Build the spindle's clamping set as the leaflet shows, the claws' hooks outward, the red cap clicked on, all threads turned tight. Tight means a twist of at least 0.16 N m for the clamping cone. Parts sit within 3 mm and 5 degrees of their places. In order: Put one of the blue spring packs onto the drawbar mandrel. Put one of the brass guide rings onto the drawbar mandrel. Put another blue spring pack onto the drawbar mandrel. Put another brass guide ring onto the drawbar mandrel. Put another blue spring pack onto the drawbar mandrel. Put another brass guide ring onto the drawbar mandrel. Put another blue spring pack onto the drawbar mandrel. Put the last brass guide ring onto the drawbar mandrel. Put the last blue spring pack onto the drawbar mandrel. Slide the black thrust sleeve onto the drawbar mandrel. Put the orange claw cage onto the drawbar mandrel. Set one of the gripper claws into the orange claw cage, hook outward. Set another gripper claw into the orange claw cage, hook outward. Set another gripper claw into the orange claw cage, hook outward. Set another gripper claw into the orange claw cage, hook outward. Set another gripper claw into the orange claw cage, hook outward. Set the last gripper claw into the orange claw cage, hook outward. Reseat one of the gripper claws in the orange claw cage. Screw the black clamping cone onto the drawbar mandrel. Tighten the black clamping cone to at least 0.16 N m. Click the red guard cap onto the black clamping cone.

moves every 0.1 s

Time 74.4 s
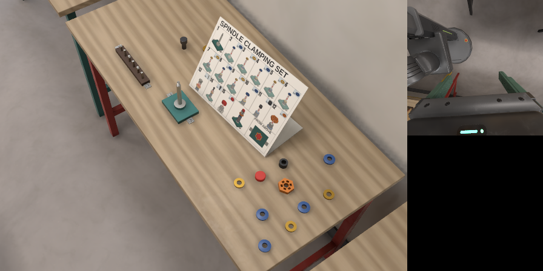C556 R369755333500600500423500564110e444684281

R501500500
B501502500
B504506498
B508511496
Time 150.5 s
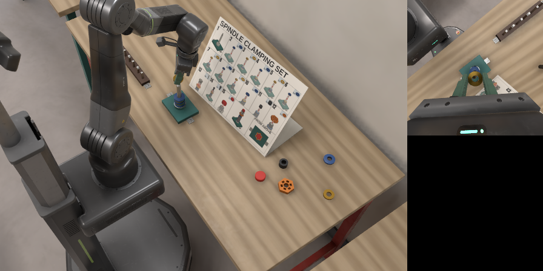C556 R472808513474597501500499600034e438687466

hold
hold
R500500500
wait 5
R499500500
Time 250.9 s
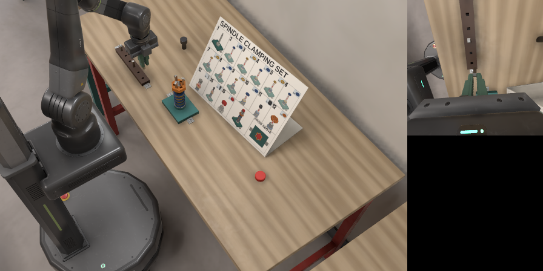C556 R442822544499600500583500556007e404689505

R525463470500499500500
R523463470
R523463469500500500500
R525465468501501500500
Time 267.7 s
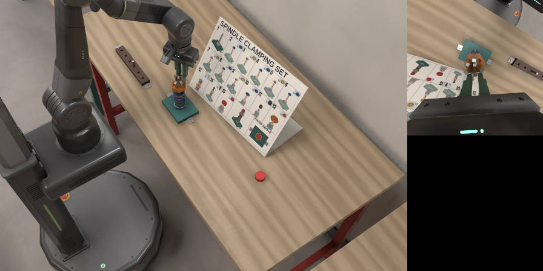C556 R477809519500600499410500544013e413688492

hold
hold
hold
R499492500
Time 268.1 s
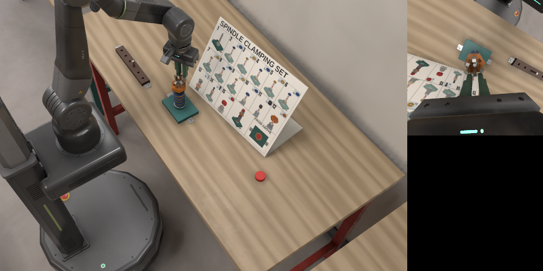C556 R477809519500600499410500544013e413688492

R498485500
R495485502501500500500
R490489505
R482495511500497500500
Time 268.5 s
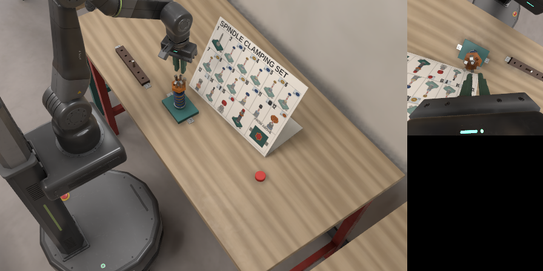C556 R475803520500600500410500544013e409687490

R475503516500492500500
R470514522501485500500
R467521526501479500500
R466525528500474500500
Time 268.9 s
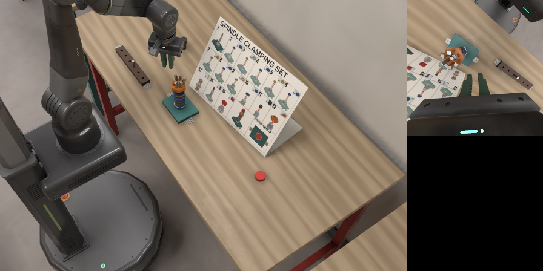C556 R462808529500600500403500524013e406686492

R466525529499471500511
R466523530499470500500
R466521531499470500500
R466519532499472500500
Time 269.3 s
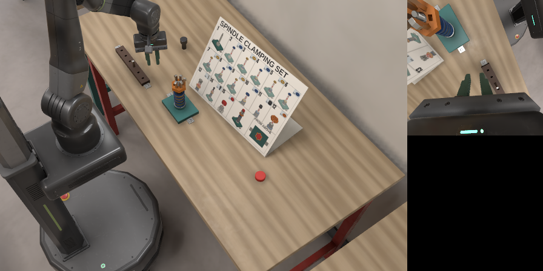C556 R448818542501600498402500480024e405689502

R466518533500475501500
R466519533501479501500
R468520531502484501500
R472518526502489501500
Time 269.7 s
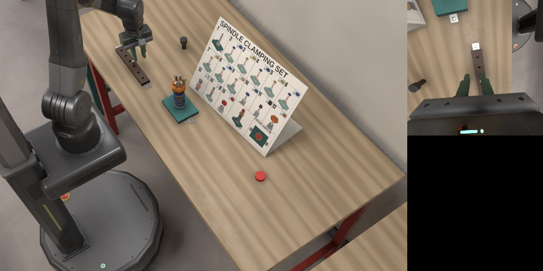C556 R433827556501600498413500450024e402692515

R478515520502494501500
R484511514
R489507509
R495503503
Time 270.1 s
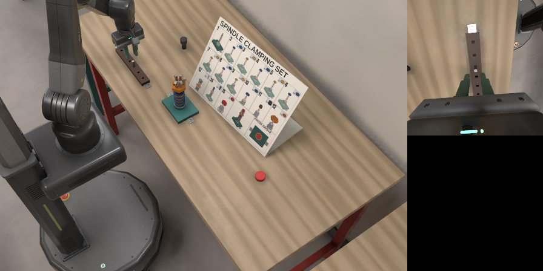C556 R426832563500600500416500446024e399695522

hold
R500499499
hold
hold
R500500499500499500500
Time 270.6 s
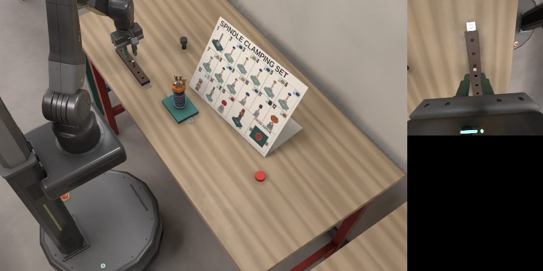C556 R425832564500600500416500446024e399695522

hold
hold
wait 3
R501507498
R501515497
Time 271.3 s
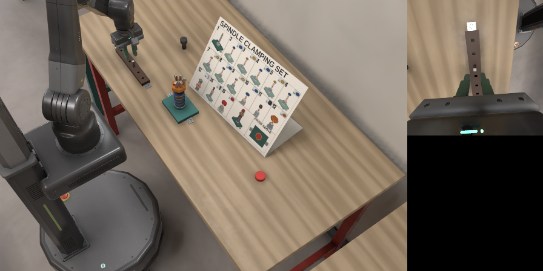C556 R425834564500600500416500445024e399696523

R501515497
R501510498
R500505498
hold
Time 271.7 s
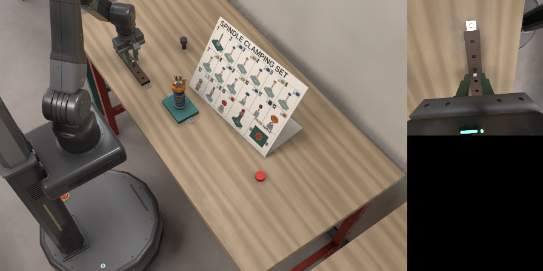C556 R426839563500600500416500445024e401699527

R500500499
hold
R500499499500500500476
hold
hold
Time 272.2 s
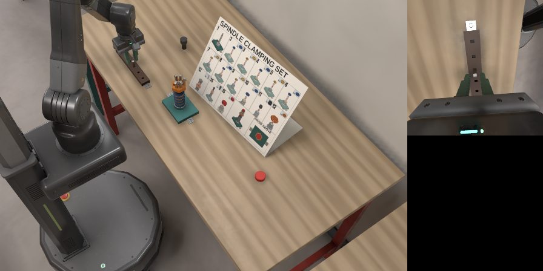C556 R426839563500600500416500445012e401699527

hold
hold
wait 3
R500491499
R501483498
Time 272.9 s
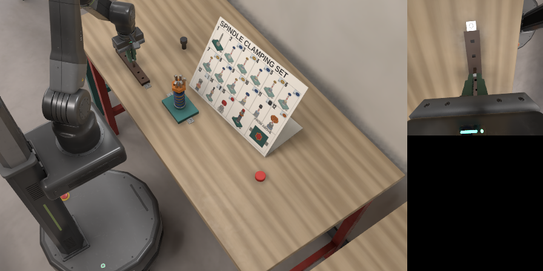C556 R426836563500600500416500445007e400698526

R503481495
R506483490501499500500
R512481482500494500500
R518478474500489500500
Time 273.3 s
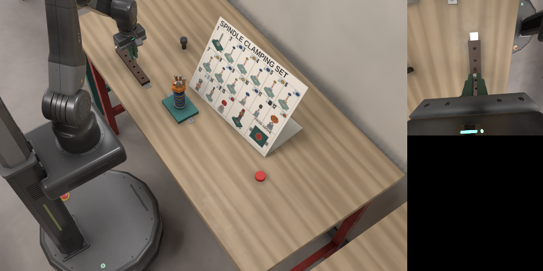C556 R430828558500600500420500440007e400693517

R520477471500485500500
R519478472500483500500
R518480474499481499500
R517481476499481499500
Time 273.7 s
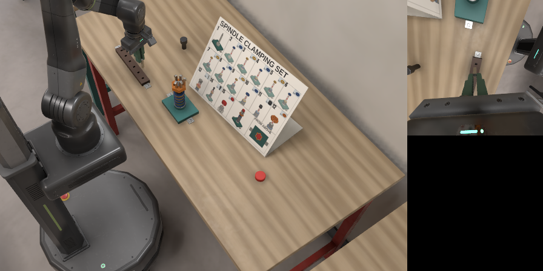C556 R438819546500600500438500421007e401688504

R517481476499481499500
R517480476499481498500
R517480475499481498500
R518480475499481499500
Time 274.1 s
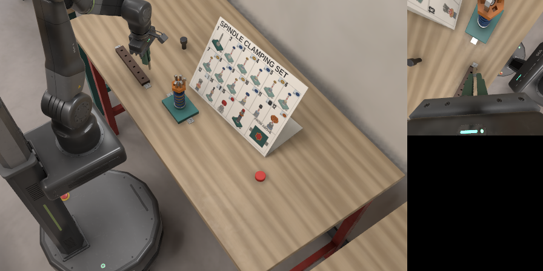C556 R445811535502600500463500407007e399685492

R520479474499481499500
R522478472500481499500
R525476469500481500500
R528476468500481501500
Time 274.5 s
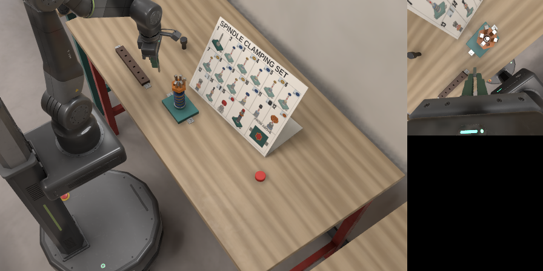C556 R455801523502600501491501400007e396684483

R527481469499483501500
R524486472499487501500
R518494479499492501500
R512503486500496501500
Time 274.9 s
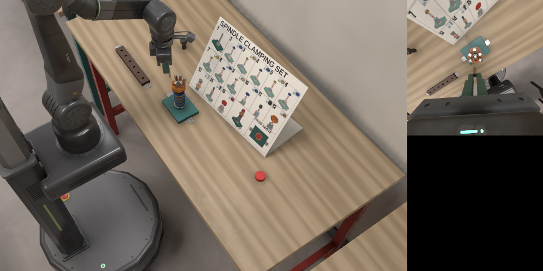C556 R464796512500600500507500400007e396684480

R508513494
R506518499
R504519501
R502515500
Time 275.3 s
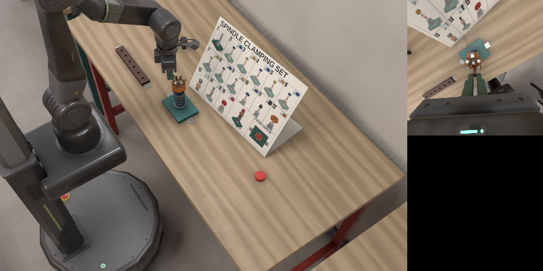C556 R467804511500600500508500400007e402685484

R500508500
R500502500
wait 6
R499500500
R499501501499501500500
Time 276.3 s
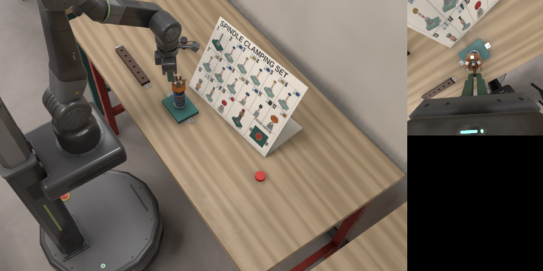C556 R467805512500600501508501400007e403685485

R499502501499502499500
R500502502500502499500
R500502501
R500502500
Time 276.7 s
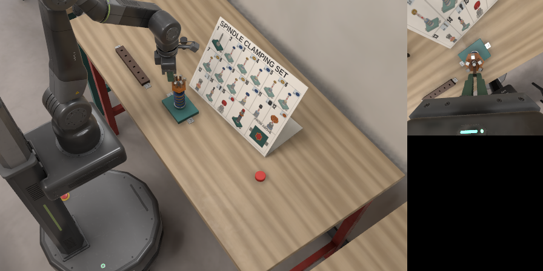C556 R467806512501600500505500400007e404685485

R499503500
R498504500
R498505500
R499505499
